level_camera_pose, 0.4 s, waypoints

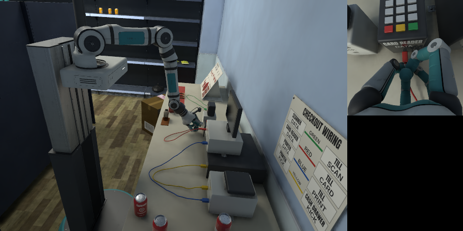R 204 725 1212, 68 73 3, -65 62 -44, 16, tips 0 17 120, 19 -10 106, 6 7 134, 14 -17 88, -8 -2 134. Base. Camera 760, 2 46 89, 100 -5 0
R551681553568573503435562456016t500500500i500500500m500500500r500500500l500500500 B500500500

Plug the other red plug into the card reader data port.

R552681553569573503436562456014t500503498i500500499m490492490r499500504l510505492
